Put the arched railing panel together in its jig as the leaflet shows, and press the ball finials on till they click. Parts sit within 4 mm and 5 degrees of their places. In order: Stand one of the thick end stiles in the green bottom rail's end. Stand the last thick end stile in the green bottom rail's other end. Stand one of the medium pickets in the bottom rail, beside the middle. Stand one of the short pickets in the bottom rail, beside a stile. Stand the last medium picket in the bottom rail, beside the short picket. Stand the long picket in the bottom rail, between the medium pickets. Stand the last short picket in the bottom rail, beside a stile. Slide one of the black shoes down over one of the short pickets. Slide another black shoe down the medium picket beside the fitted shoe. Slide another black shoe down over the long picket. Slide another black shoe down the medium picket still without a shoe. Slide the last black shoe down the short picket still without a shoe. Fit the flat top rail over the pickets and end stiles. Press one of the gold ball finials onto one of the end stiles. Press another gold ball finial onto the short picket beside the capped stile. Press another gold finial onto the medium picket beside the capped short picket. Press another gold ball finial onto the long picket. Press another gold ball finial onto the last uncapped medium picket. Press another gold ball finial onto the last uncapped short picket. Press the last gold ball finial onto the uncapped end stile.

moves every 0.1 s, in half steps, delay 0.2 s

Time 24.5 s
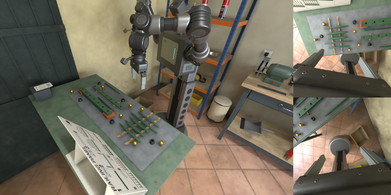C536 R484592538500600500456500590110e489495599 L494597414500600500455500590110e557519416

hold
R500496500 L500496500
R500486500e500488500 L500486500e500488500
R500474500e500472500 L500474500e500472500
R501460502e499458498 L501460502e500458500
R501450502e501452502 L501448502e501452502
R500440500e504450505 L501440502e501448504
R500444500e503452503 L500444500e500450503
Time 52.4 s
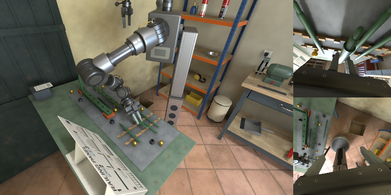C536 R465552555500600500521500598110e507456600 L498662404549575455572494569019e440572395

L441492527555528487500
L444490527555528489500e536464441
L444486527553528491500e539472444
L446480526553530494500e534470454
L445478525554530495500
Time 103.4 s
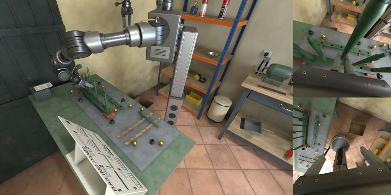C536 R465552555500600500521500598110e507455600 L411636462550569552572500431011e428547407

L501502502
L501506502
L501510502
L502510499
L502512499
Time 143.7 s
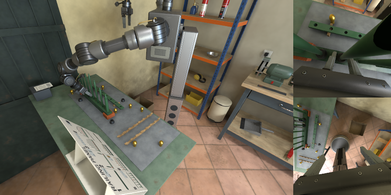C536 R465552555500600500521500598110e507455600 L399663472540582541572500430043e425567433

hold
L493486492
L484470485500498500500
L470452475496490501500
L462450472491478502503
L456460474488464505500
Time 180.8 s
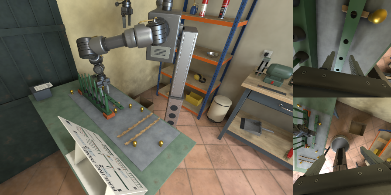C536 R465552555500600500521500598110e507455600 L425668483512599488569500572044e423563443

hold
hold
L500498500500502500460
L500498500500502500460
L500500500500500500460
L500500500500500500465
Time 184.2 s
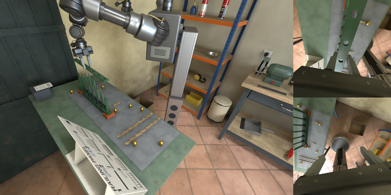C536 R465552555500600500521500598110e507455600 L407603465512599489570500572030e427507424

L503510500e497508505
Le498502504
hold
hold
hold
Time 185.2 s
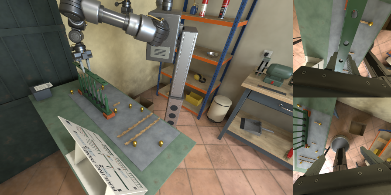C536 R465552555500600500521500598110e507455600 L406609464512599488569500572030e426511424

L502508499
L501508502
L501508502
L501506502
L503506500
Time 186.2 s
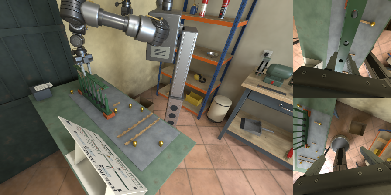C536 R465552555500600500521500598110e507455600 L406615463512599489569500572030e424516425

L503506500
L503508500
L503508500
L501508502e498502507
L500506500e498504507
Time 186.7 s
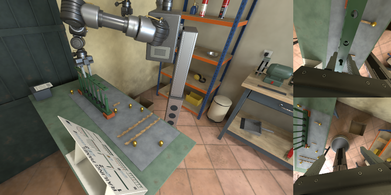C536 R465552555500600500521500598110e507455600 L406618463512599488569500572030e424518425

L500506500e498506504
L503508500e498506504
L503508500e498504504
L503508500e498504504
L502506499e498506504
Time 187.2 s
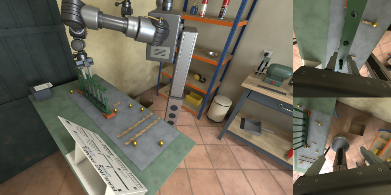C536 R465552555500600500521500598110e507455600 L406621464512599489569500572030e423520426

L501508502e498506504
L501508502e498506504
L501508502e498504504
L503506500
L503506500
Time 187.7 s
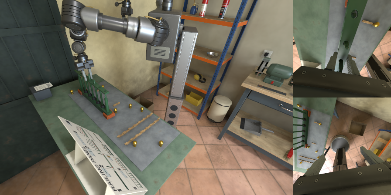C536 R465552555500600500521500598110e507455600 L406624463512599489569500572030e423522426

L503506500
L501508502
L501508502
L500508500
L500506500
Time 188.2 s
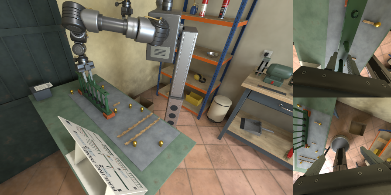C536 R465552555500600500521500598110e507455600 L406627463512599488569500572030e422524427

L502506499
L503506500
L503508500
L501508502
L501508502e498516501
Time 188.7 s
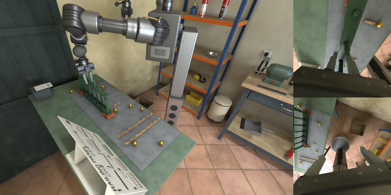C536 R465552555500600500521500598110e507455600 L406630463512599489569500572030e422526427

L501506502e499520498
L503508500
L502508499
L500508500
L501506502
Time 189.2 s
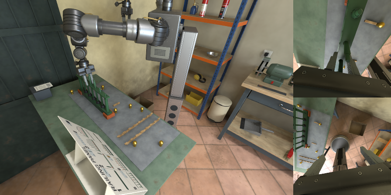C536 R465552555500600500521500598110e507456600 L406633463512599488569500572030e422530427

L501506502
L503506500
hold
hold
L502500499500500500512
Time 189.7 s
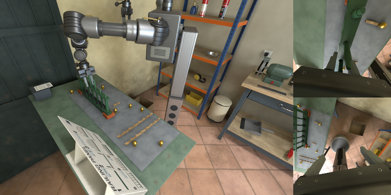C536 R465552555500600500521500598110e507456600 L406636463512599488569500572030e421532427

hold
hold
hold
hold
L500486500
L501466502
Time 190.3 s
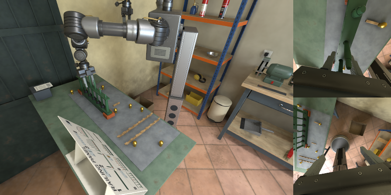C536 R465552555500600500521500598110e507456600 L407636463512599488569500572042e421532427

L500434503
L500410503
L480398507504502505500
L455404518512506508500
L423436533521510511500e507462499
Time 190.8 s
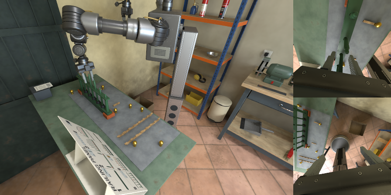C536 R465552555500600500521500598110e507456600 L406625464512599488569500572042e422525425

L398470544524512516500e501488507
L386506549527512519500e493518514
L383530549530512522500e491540511
L392552547531514523500e490554506
L404570542530514525500e490570504
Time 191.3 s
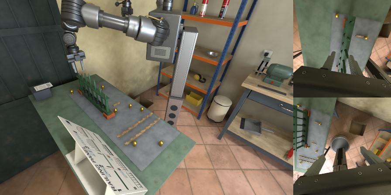C536 R465552555500600500521500598110e507455600 L388612472501600504575496566042e423519425

L420588536527512524500
L433602530524510521500
L445608525523510520500
L450612522520508520500
L459606520517506520500
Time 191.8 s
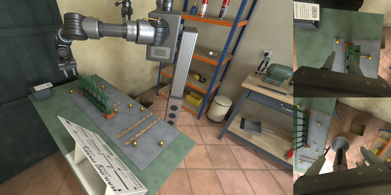C536 R465552555500600500521500598110e507456600 L366629481486595527582496557042e421536428

L468596518513506515500
L479576513509504511500
L489556509
L497534505
L500516503
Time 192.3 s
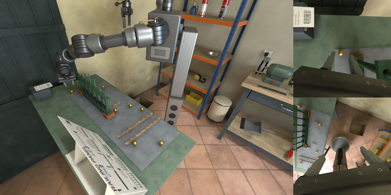C536 R465552555500600500521500598110e507456600 L356653486477589540586500551042e422558434

hold
hold
hold
L500510503
L500524506
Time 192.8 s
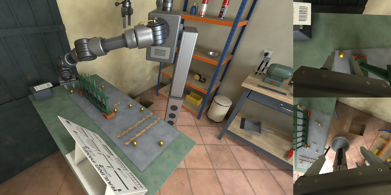C536 R465552555500600500521500598110e507456600 L356657486475588541586500551042e423563436

L498538507
L497544508
L497542508
L498536507
L497528503
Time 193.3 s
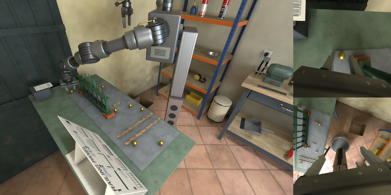C536 R465552555500600500521500598110e507456600 L355664488476588541586500551042e425569442

L497520503
L498512501
hold
hold
L500500500500500500460
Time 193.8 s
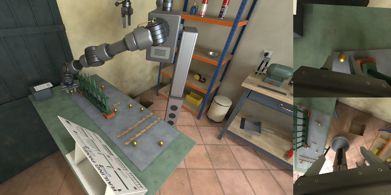C536 R465552555500600500521500598110e507456600 L355670489476588541586500551042e428577451

L502500499500500500460
L500500500500500500464
hold
L500500500
hold
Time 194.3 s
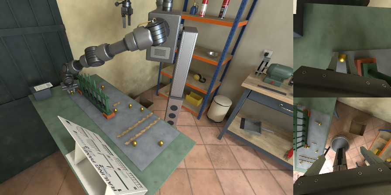C536 R465552555500600500521500598110e507456600 L355670488475588541586500551024e428577451

hold
L502480496
L505456493
L505420490500506500500e467412423
L509400492499516498500
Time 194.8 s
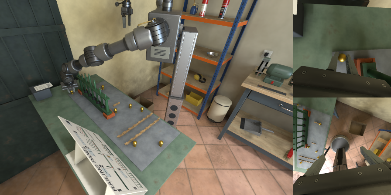C536 R465552555500600500521500598110e507456600 L355668488475588540586500552024e428576449

L510384494496530498500
L514382498495542497500
L524380506495552497500
L539384514497558497500
L558392521500560497500
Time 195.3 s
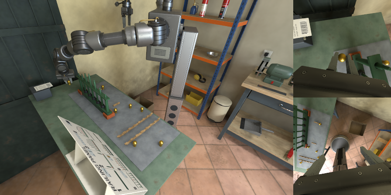C536 R465552555500600500521500598110e507455600 L357643487484589543595501532024e421553435

L572402525503558497500
L578418528503554497500
L571440526504548499500
L548480519503532497500
L522512510
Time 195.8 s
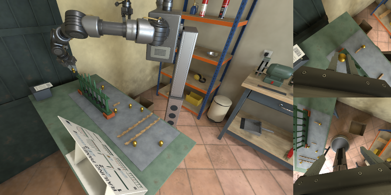C536 R465552555500600500521500598110e507455600 L372619492506589545599500486024e421532431

L505522503502504499500
hold
hold
hold
hold
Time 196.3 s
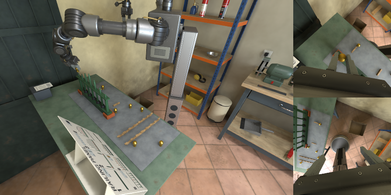C536 R465552555500600500521500598110e507455600 L376620494511588546597500476024e421531431

hold
hold
L500504500
L500508500
L500512500
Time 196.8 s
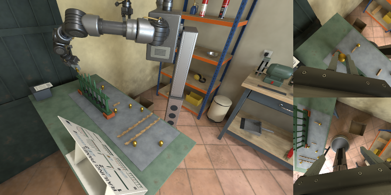C536 R465552555500600500521500598110e507455600 L376620494511588546597500476024e421531431

L500512500
L500512500
L500512500
L500512500
L500512500
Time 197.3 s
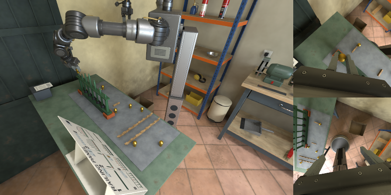C536 R465552555500600500521500598110e507455600 L376623494511588546597500476024e421532432

L501512502
L501514502
L500512500
L500512500
L500512500
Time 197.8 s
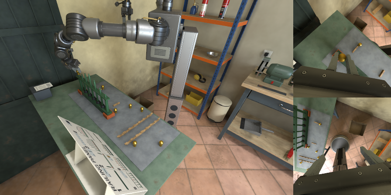C536 R465552555500600500521500598110e507455600 L376626494511588546597500476024e420535433

L502516499
L502522499
L502526499
L499528498
L500528497
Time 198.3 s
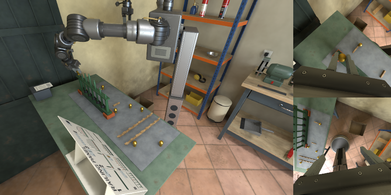C536 R466552555500600500521500598110e507455600 L376627494511588547597501476024e420536433

L499502498499500498500
hold
hold
hold
hold
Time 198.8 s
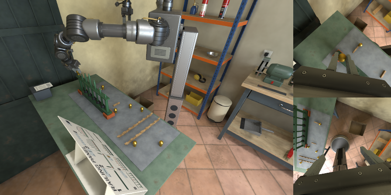C536 R465552555500600500521500598110e507456600 L376627494511588547597500476024e420536432

hold
hold
hold
L502504499499500498514
hold
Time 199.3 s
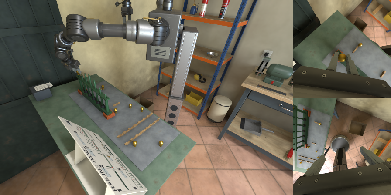C536 R465552555500600500521500598110e507455600 L376627494511588547597501476024e420536433

hold
hold
hold
hold
L499488496
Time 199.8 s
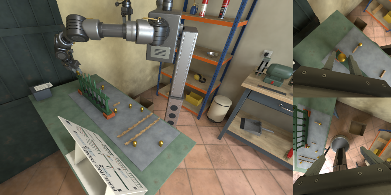C536 R465552555500600500521500598110e507455600 L376628494511588546597500476038e420536433

L498470491
L508450491497504503500
L526438496494512505500e506450479
L549458510491524511500
L572500530486536515500
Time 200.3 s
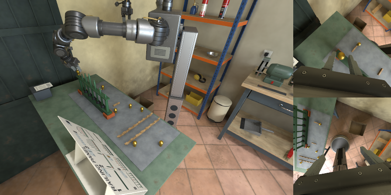C536 R465552555500600500521500598110e507455600 L377621493511589545597501474038e421532431

L581544544482542516503
L581570546481546514500e492520555
L574582542481546514500
L571588539482546513500e495546571
L566590536482544510500e498554576
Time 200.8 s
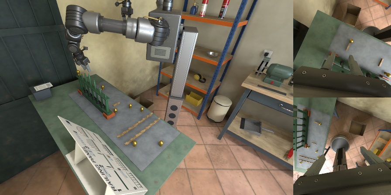C536 R465552555500600500521500598110e507455600 L394627501512595530583506445041e421527436

L566592533483544507500e502562581
L559586531486540505500e506564574
L551578527488532505500e510558563
L536566519491522502500
L518552508
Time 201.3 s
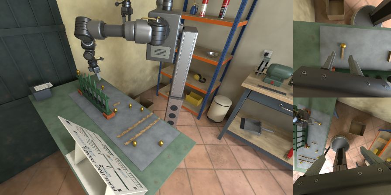C536 R465552555500600500521500598110e507455600 L409648509513598511558502418041e421541454

L506534500498504501500
L500516500
hold
hold
hold
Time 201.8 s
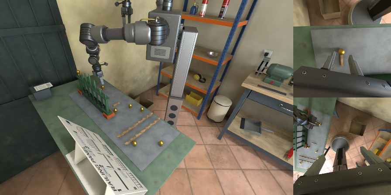C536 R465552555500600500521500598110e507455600 L413658511513599508551500414041e422549461

L501516502e503520497
L501534502e505540503
L503550500e510554505
L500552500e512544511
L503546500
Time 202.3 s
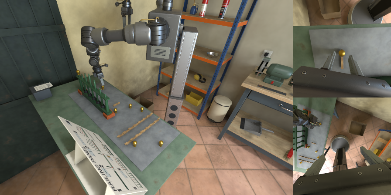C536 R465552555500600500521500598110e507455600 L413661511513599508551500414041e423553461

L501532502
L501516502
hold
hold
L499500498500500500460
